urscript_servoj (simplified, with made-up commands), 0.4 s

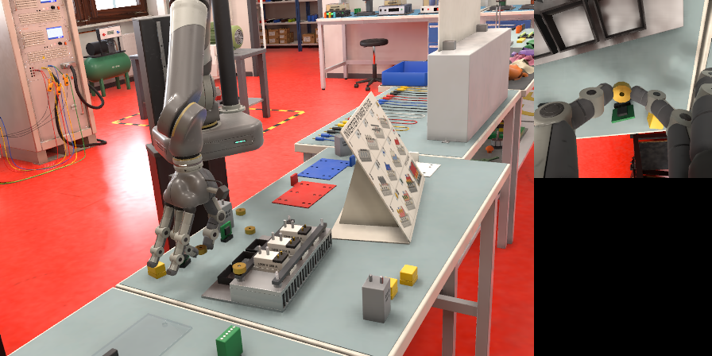R joints 4 31 -18 112 3 46 23, 536 -161 65, 1 0 -100, 41 -91 0, 19, tips 0 -24 175, 30 102 174, 0 19 177, -30 105 172. Torso joints 724. Base. Camera 1642 -448 606, -87 36 -34, 41 91 -8
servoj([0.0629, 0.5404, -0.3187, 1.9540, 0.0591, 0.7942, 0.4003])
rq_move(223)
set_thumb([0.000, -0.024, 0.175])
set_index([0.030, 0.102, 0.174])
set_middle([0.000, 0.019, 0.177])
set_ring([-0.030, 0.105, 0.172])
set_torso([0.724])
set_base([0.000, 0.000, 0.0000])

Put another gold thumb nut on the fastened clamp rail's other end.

servoj([-0.1917, 0.4155, -0.3916, 2.0070, 0.0041, 0.8875, 0.7661])
rq_move(247)
set_thumb([0.000, -0.010, 0.170])
set_index([0.030, 0.107, 0.171])
set_middle([0.000, -0.001, 0.169])
set_ring([-0.030, 0.108, 0.170])
set_base([0.000, 0.000, 0.0003])
